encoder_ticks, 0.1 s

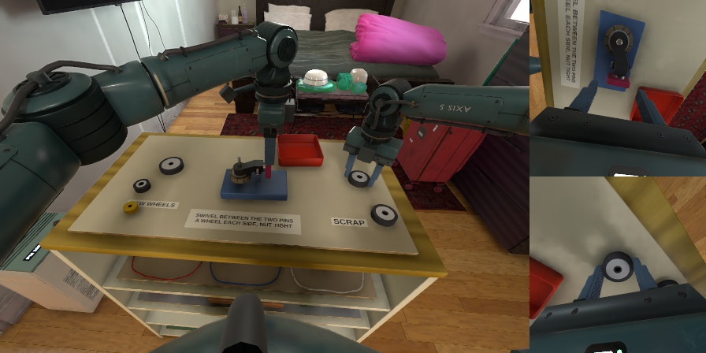R joints 103 46 -113 86 -80 78 -103, 520 -281 27, 0 0 -100, -65 -76 0, 51. L joints 97 -3 -86 56 93 -97 142, 528 -48 120, 1 1 -100, 99 -12 1, 68. Torso joints 258. Base. Head -4 42. Camera 113 -6 412, 74 -5 -67, -7 -100 0
3220,2575,764,3024,1141,2930,875,51,3151,2018,1066,2685,3107,943,3662,68,258,0,0,2048,2003,2527

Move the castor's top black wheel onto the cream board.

3215,2574,763,3022,1139,2925,874,68,3146,2021,1065,2689,3103,949,3664,68,258,0,0,2048,2003,2527
